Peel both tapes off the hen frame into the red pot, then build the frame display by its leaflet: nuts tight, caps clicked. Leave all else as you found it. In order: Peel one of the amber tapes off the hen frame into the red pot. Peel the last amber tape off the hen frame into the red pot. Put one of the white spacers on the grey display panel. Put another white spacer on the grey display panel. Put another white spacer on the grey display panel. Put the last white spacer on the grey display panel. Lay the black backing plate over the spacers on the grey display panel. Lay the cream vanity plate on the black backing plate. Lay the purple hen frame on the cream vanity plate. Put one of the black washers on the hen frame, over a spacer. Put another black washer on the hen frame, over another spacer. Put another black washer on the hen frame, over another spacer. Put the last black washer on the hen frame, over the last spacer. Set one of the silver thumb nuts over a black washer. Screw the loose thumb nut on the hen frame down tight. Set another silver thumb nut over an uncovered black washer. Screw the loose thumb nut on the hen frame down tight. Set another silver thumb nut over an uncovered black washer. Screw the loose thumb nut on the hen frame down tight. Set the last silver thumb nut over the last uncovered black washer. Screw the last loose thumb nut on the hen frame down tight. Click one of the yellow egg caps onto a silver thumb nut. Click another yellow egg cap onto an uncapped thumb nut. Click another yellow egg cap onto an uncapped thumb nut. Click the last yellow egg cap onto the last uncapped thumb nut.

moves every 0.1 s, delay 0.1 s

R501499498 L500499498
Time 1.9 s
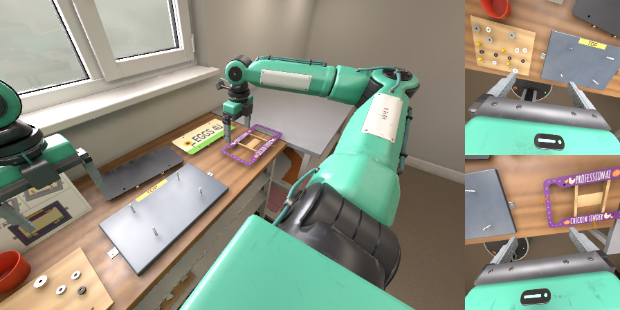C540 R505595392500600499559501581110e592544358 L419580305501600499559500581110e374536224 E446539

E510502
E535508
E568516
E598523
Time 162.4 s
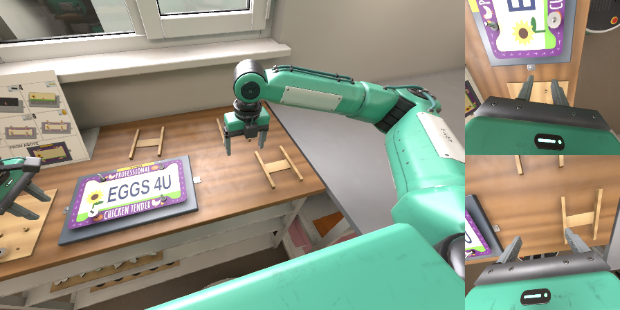C548 R509605346500600501596499528092e601566340 L374613301500600500520500402037e339562216 E484548

L458499498500461500500
L457498498500460500500
L457499498500460500500
L457499498500459501500
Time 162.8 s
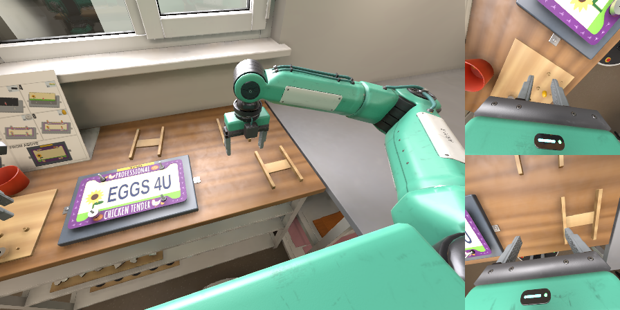C548 R509605346500600501596499528092e601566340 L355613301501600500573499432037e339561209 E484548

L458499498500460501500
L458498498500461500500
L458499497500460500500
L460501497500460501500
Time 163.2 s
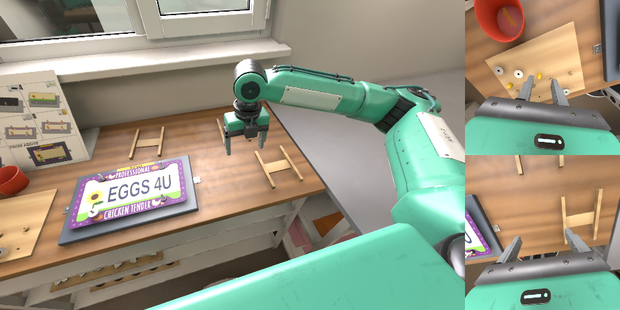C548 R509605346500600501596499528092e601566340 L336613300501600499599499487037e339561207 E484548

L466504498500465501500
L477507499501475500500
L487512499501486500500
L493518499500495501500
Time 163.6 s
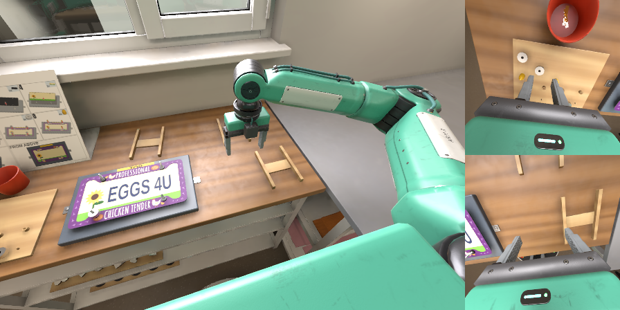C548 R509605346500600501596499528092e601566340 L324617299500600500596500527037e339561207 E484548

L496517500500499501500
L499512500
L501505499
hold
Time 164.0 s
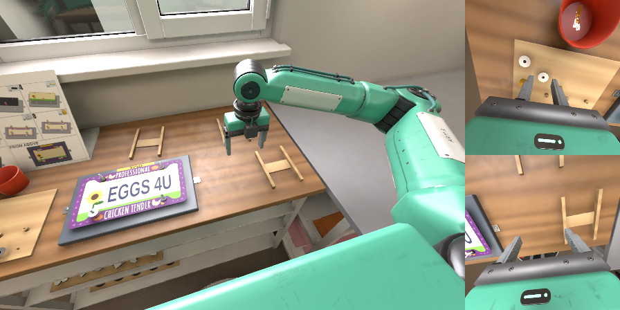C548 R509605346500600501596499528092e601566340 L323623299500600500596500528037e339562208 E484548

L501499499
hold
hold
L502506500
L502514500
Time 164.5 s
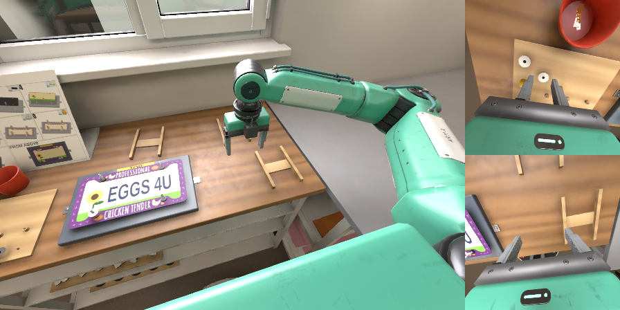C548 R509605346500600501596499528092e601566340 L323625299500600500596500527037e339563208 E484548

L502515500
L502512500
L501507499
L501504499
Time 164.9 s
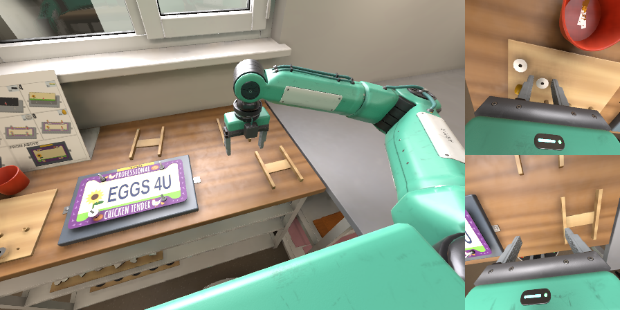C548 R509605346500600501596499528092e601566340 L323631300500600500596500527037e339564209 E484548

hold
hold
hold
L501500500500500500479
L501497500
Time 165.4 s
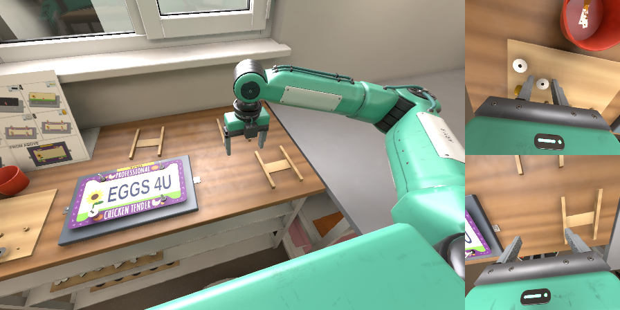C548 R509605346500600501596499528092e601566340 L323631300500600500596500527037e339564209 E484548

L501485499
L503471500e499492500
L512461503
L523460508500500500491
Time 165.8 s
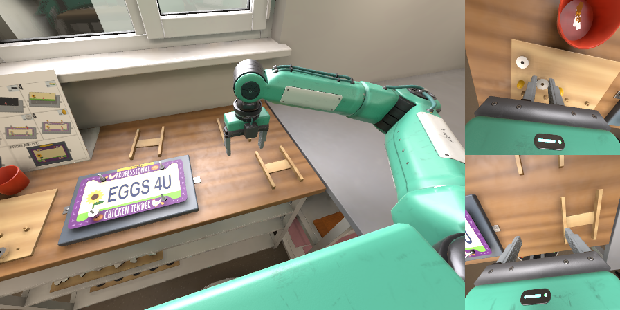C548 R509605346500600501596499528092e601566340 L325621300500600500596500527024e339561208 E484548

L536473514
L546487518
L549495520
L549498520
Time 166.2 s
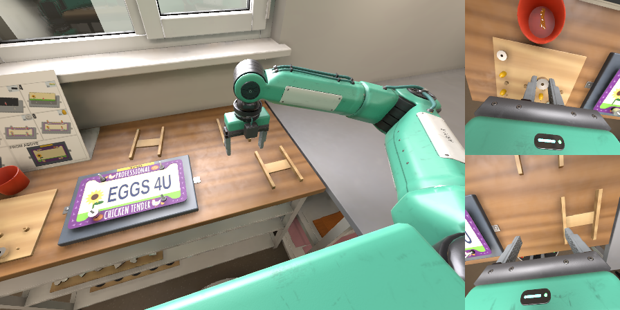C548 R509605346500600501596499528092e601566340 L343613308499600500596501528024e339562215 E484548

L551499520
L551499520e502501532
L550499520
L550498520
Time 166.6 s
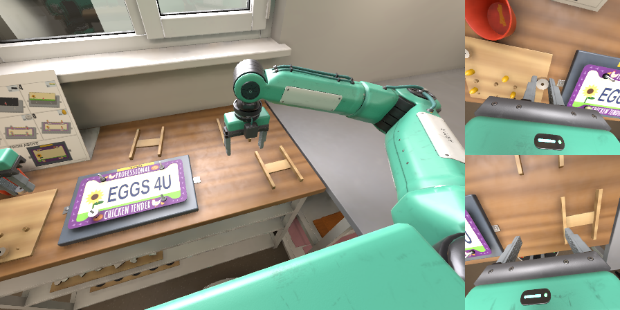C548 R509605346501600501596499528092e601566340 L362613316500600500596501528024e339562224 E484548

L550499520
L549499520
L549499520e511501541
L547499519
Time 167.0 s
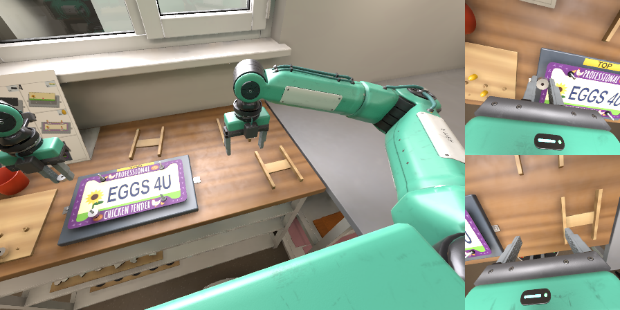C548 R509605346500600501596499528092e601566340 L387613326500600500596500528024e343564245 E484548

L538501515
L526504509
L514505504
L506504501
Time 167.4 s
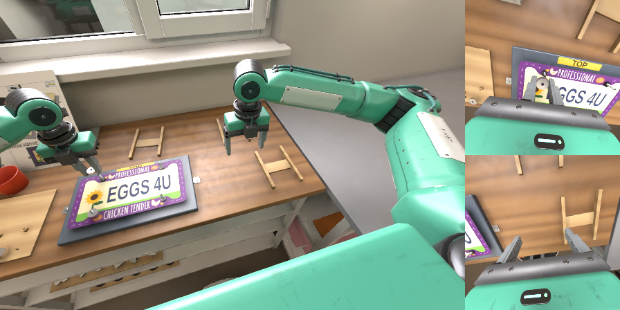C548 R509605346500600501596499528092e601566340 L399615331500600500596500527024e347566254 E484548

L501502500
hold
hold
L500504499
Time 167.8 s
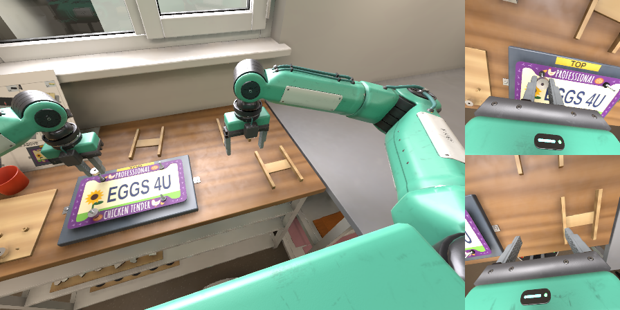C548 R509605346500600501596499528092e601566340 L399616331500600500596500527024e347566255 E484548

L500508499
L500508500
L500506500
hold
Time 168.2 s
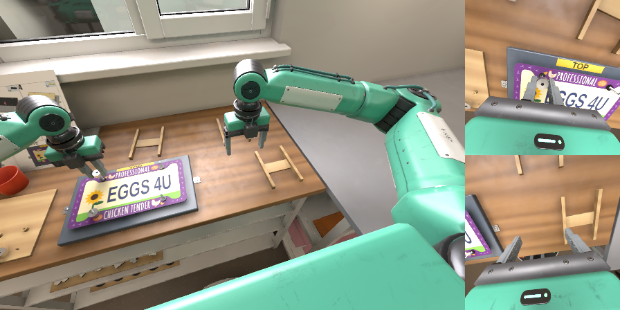C548 R509605346500600501596499528092e601566340 L399619331500600500596500527024e347567255 E484548

hold
hold
L501505499
L501510499
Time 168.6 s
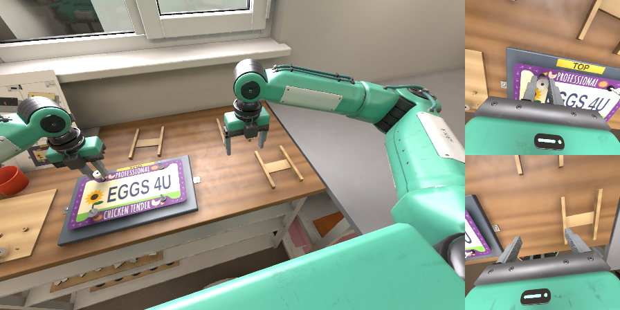C548 R509605346500600501596499528092e601566340 L399620331500600500596500527024e347568255 E484548

L500509499
L500505499
hold
L501501499
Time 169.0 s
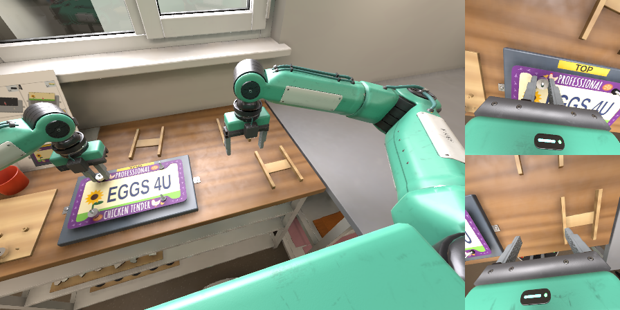C548 R509605346500600501596499528092e601566340 L399623331500600500596500528024e347569254 E484548

hold
hold
L501501499500500500512
hold
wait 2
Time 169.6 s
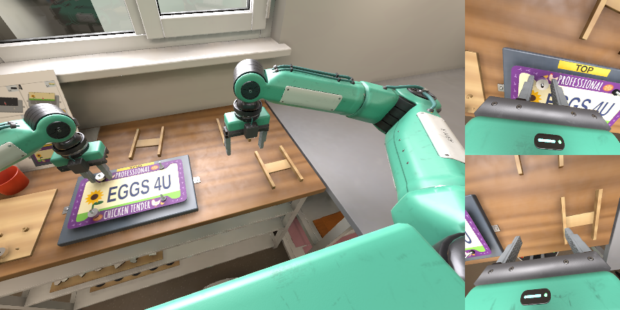C548 R509605346500600501596499528092e601566340 L399624331500600500596500528036e347569254 E484548

L502499504
L504499512
L508498516
L513498513
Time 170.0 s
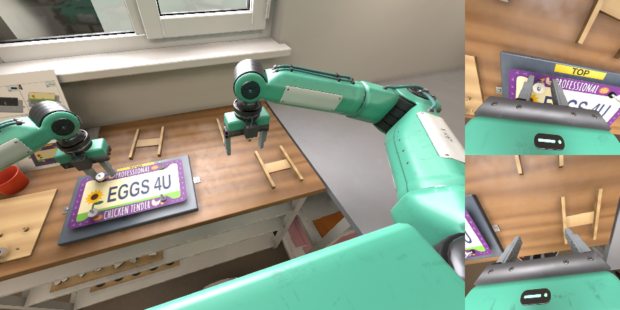C548 R509605346500600501596499528092e601566340 L400624336500600500596501528037e349570258 E484548

L519498506
L522498497
L518498489
L512499481
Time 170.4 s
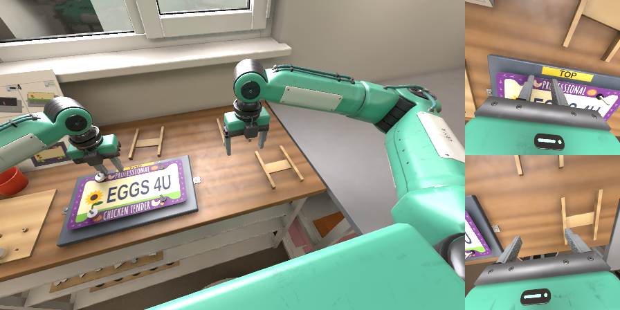C549 R509605346500600500596500528092e601566339 L407624336500600501596500527035e351570262 E484548

L504499479e495497491
L499499480
L492499484
L485499488
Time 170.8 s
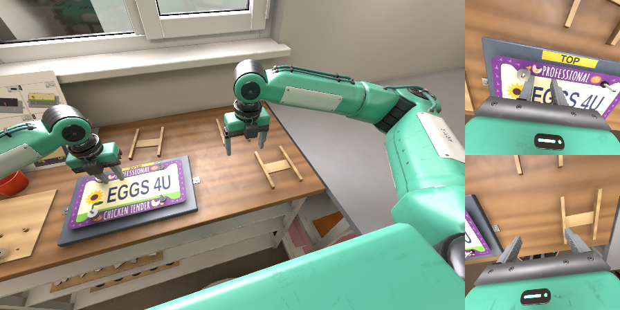C548 R509605346500600501596500528092e600566340 L408624329500600500596500527035e348570257 E484548

L481499497
L483499507
L486499515
L492498521
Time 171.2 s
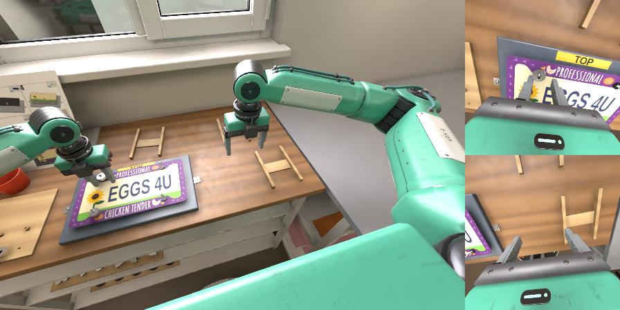C548 R509605346500600501596499528092e601566341 L401624331500600500596500528036e348570256 E484548

L500498518
L507498515
L514498511
L521498505
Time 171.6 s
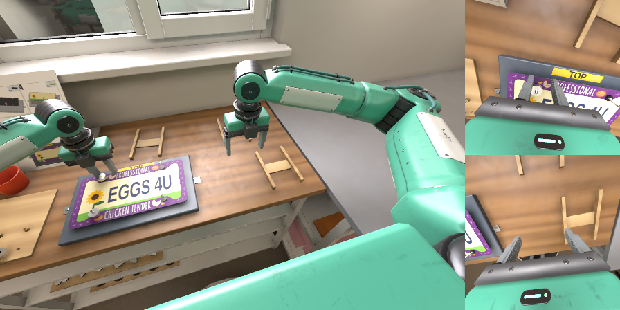C548 R509605346501600501596499528092e601566340 L402624337500600500596500527036e351570261 E484548

L521498495
L515498486
L508498480
L503498478
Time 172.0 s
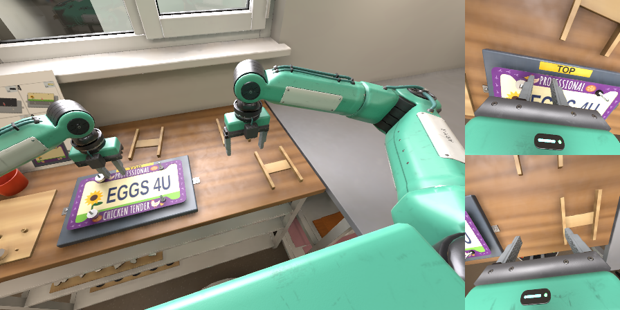C549 R509605346500600501596500528092e601566340 L408624334500600501596500527035e350571261 E484548

L497499481
L489499485e493495487
L483499492
L480499500
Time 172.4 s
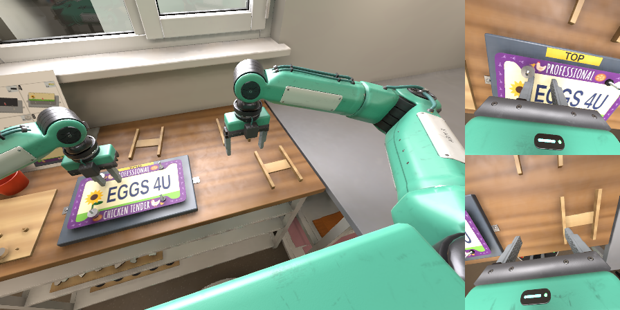C548 R509605346500600501596500528092e600566340 L405624328501600500596499527035e347569256 E484548

L483498509
L487498518
L496498521
L502498518
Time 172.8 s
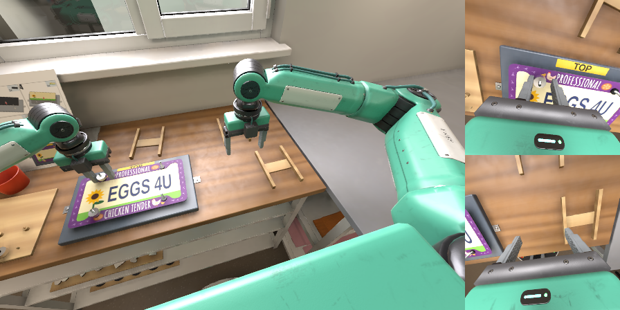C548 R509605346501600500596499528092e601566340 L400624333500600499596500528036e348569257 E484548

L509498514
L517498509
L520498501
L518499491
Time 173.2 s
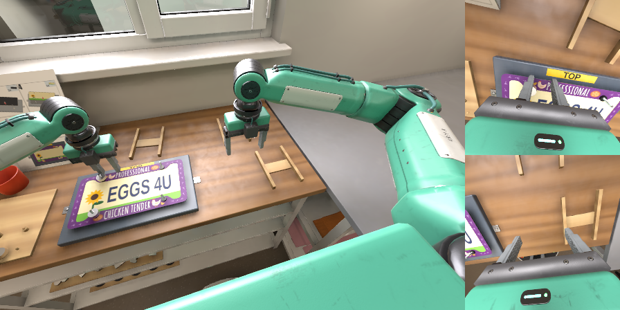C549 R509605346500600500596499528092e601566340 L405623338499600500596500527036e351570262 E484548

L514499483
L508499478
L502499478
L496500477
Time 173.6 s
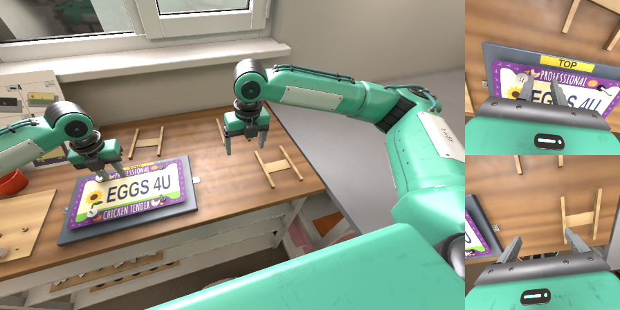C548 R509605346500600501596500528092e601566340 L409623331500600501596500527035e349570259 E484548

L487500481
L479500491e493495485
L479499503
L484498513
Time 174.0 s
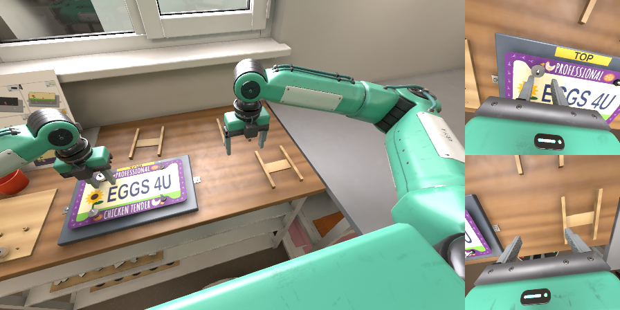C548 R509605346500600501596499528092e601566340 L401623327500600500596500528036e346569253 E484548

L491499514
L497499507
L500499501
hold
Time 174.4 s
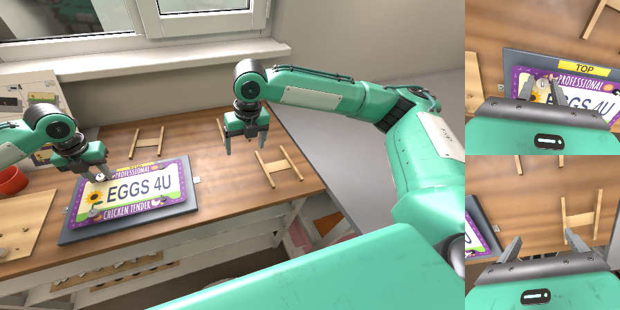C548 R509605346500600501596499528092e601566340 L399623331500600500596500527036e347569254 E484548

hold
L500499499500500500476
hold
hold
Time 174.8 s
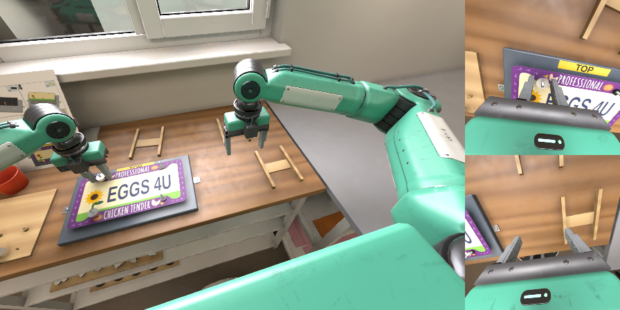C548 R509605346500600501596499528092e601566340 L399623331500600500596500527025e347569254 E484548

hold
L500499499500512500500
L500499499500534500500
L500499499500549501500
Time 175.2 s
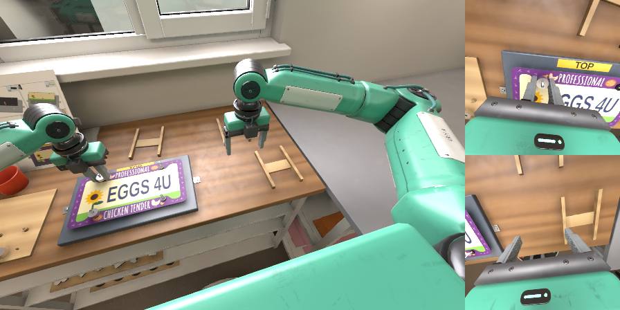C548 R509605346500600501596499528092e601566340 L399623331500600500600500504024e347569254 E484548

L500499499500554501500e501496503
L501499499500554501500
L500499499500553501500
L500499499500555501500
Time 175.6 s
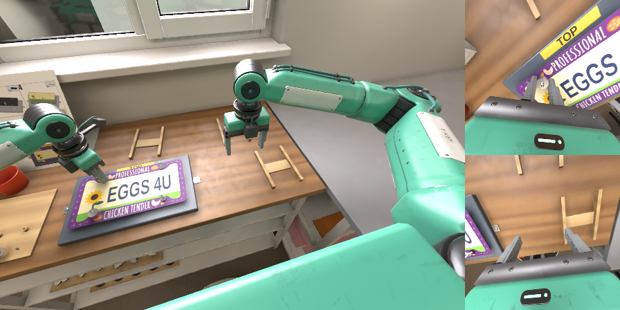C548 R509605346500600501596499528092e601566340 L399624331500600500571499429024e347568254 E484548

L501499500500555501500e500495502
L501499500500542501500
L501499499501519500500
hold
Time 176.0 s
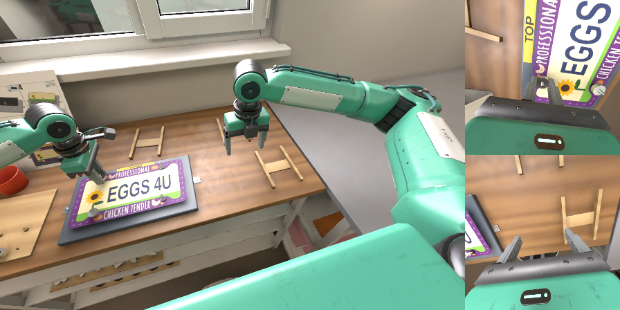C548 R509605346500600501596499528092e601566340 L399623331500600500520500402023e347567254 E484548

L501499499500501500500
L501499499500501500500
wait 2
L501499499500520500500
L501499499500539500500
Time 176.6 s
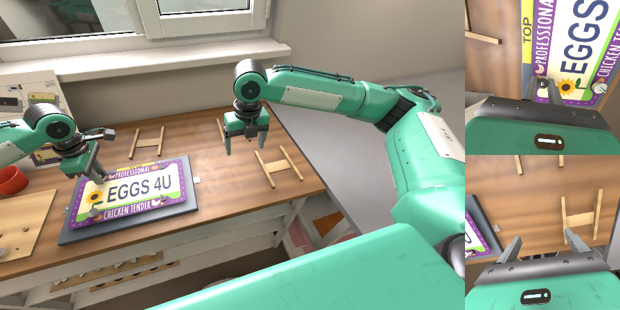C548 R509605346500600501596499528092e601566340 L399623331500600500515500401023e347567254 E484548

L501499499500545501500
L501499499500547501500
L501499499500547500500e500497501
L501499499500543500500
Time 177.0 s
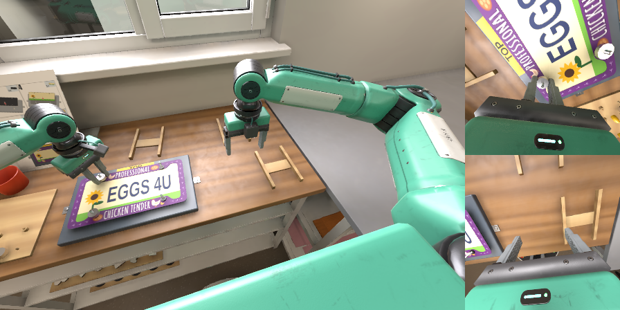C548 R509605346500600501596499528092e601566340 L399624331500600500443500418024e347566255 E484548

L500499499500528500500
hold
hold
L500499500501501500500
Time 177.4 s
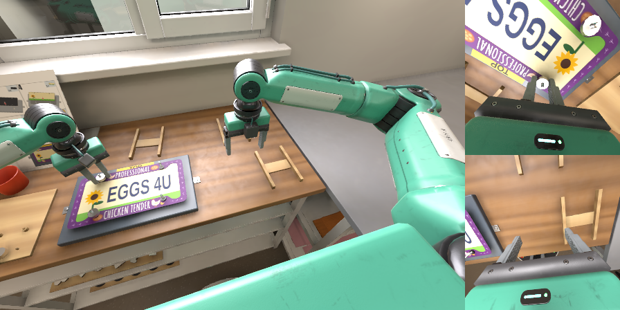C548 R509605346500600501596499528092e601566340 L399624331500600500425500434024e347566255 E484548

hold
L500499499500501500512
hold
hold
hold
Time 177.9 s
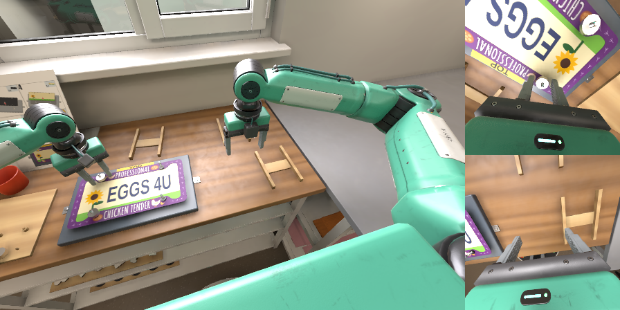C548 R509605346500600501596499528092e601566340 L399624331500600499424500435036e347566254 E484548

L501496500
L501485500
L500475499500499500500
L494476496500494500500
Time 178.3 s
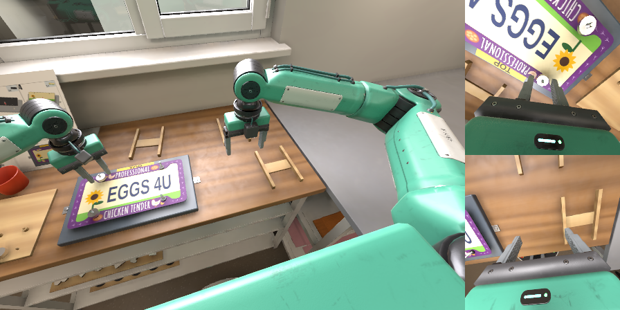C548 R509605346500600501596499528092e601566340 L399618331500600500425500434036e347564254 E484548

L486482494500487500500
L472490490500476500500
L460497487500466500500e490497472
L455499485500461500500e490497469
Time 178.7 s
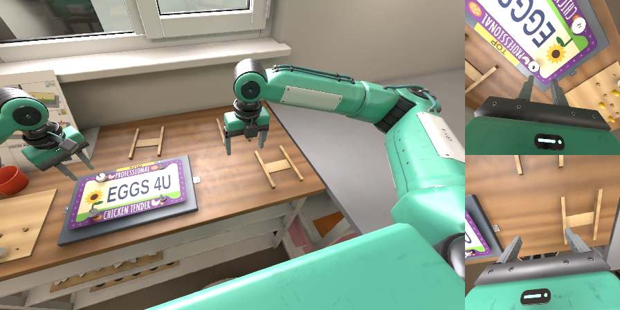C548 R509605346500600501596500528092e601566340 L387613328500600500452500412036e343562246 E484548

L455499484500460500500e492498471
L456500485500461500500e493498472
L456499486500461500500
L455499485500460500500
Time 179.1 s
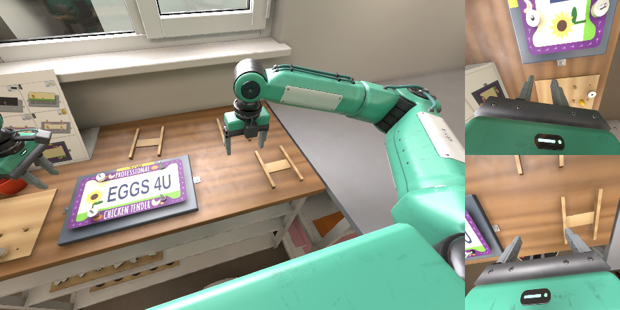C548 R509605346500600501596499528092e601566340 L367613321500600500512500401036e340560232 E484548

L455499485500460500500
L456499485500461500500
L456499485500461500500
L455499485500460500500
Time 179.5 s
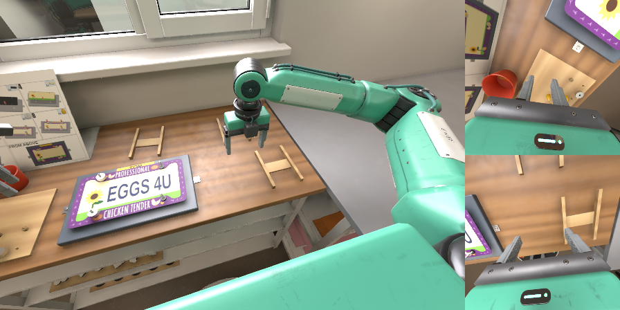C548 R509605346500600501596499528092e601566340 L349613316500600500562500421036e339561224 E484548

L456498485500460500500e499496488
L455498485500460500500
L455498485500460500500
L457501485500461500500
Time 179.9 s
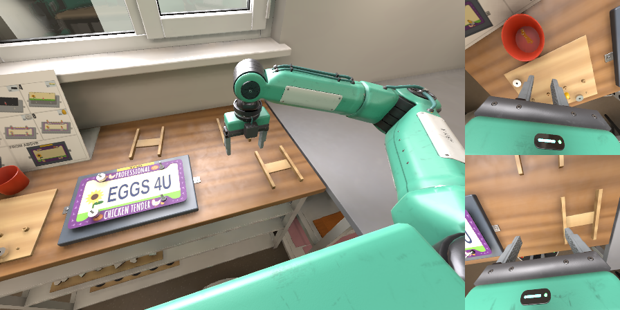C548 R509605346500600501596499528092e601566340 L326613308501600500598499479036e339560216 E484548

L459502487500462500500
L470505490500470501500
L482510493500480501500
L490516495500490500500
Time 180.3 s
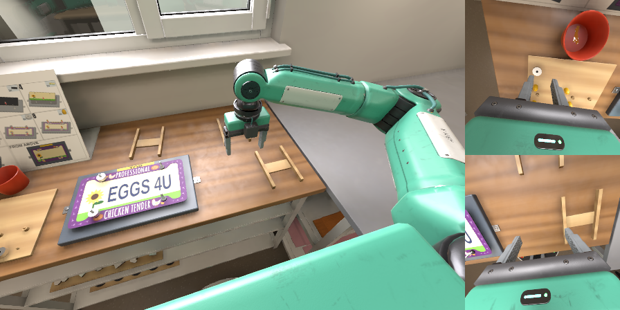C548 R509605346500600501596499528092e601566340 L312616304500600500597500525036e339561215 E484548

L494519498
L497515499
L500508499
hold
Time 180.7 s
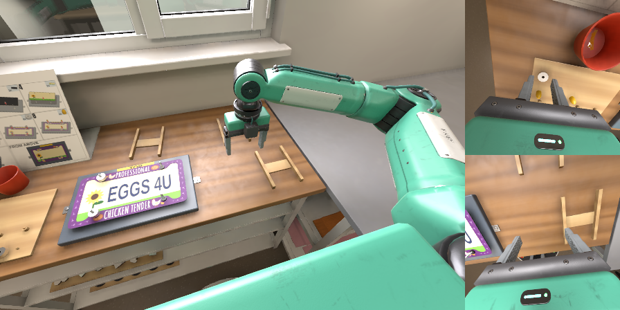C548 R509605346500600501596499528092e601566340 L310623303501600500596499528036e339562215 E484548

hold
hold
L501499500
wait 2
L502498500
hold
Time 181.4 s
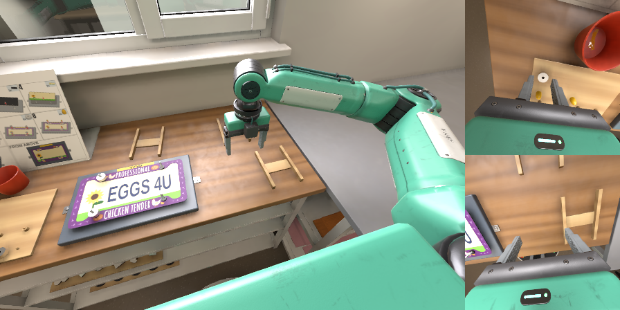C548 R509605346500600501596499528092e601566340 L310623303501600500596499527036e339562215 E484548

hold
hold
L501506499
L502514499500500501500
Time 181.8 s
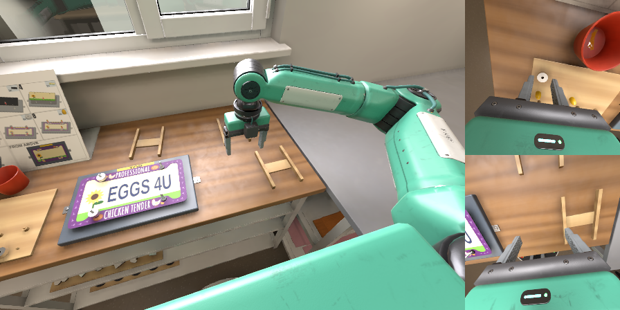C548 R509605346500600501596499528092e601566340 L310625304501600500596499527036e339563215 E484548

L502515499
L501511499
L501507499
L501503499e500499503
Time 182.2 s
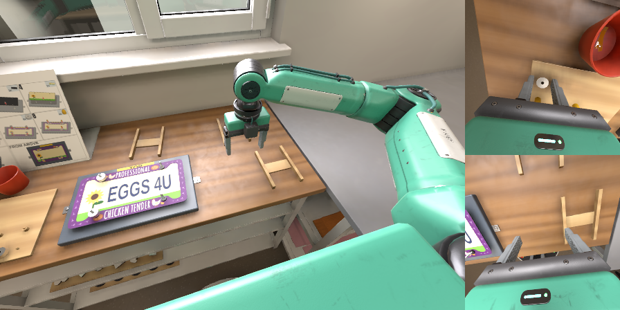C548 R509605346500600501596499528092e601566340 L310630303500600500596500527036e339564215 E484548

L501501499e499497505
hold
hold
hold
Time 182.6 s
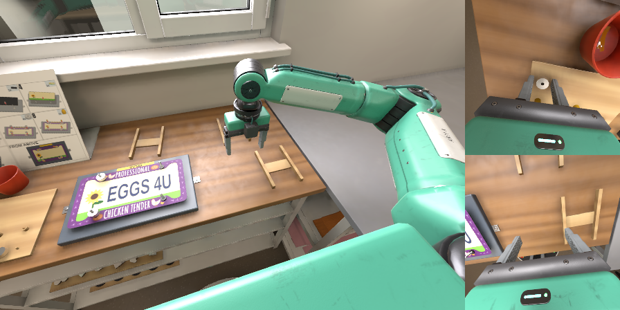C548 R509605346500600501596499528092e601566340 L310631303500600500596500527036e339563216 E484548

hold
L501499499500500500480
L501496499
L501485499
L503472500
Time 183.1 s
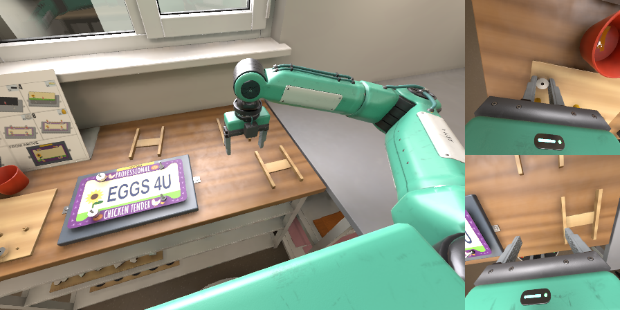C548 R509605346500600501596499528092e601566340 L310630303500600500596500527024e339562215 E484548

L512462503
L522460506
L535471510
L545486513
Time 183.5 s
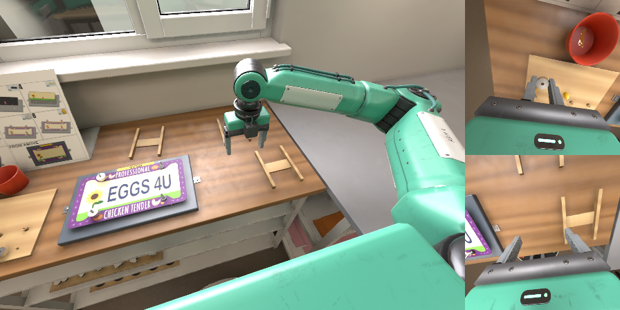C548 R509605346500600501596499528092e601566340 L317614305499600500596500528024e339560215 E484548

L550495514
L551498515
L551499515e500498517
L550499514
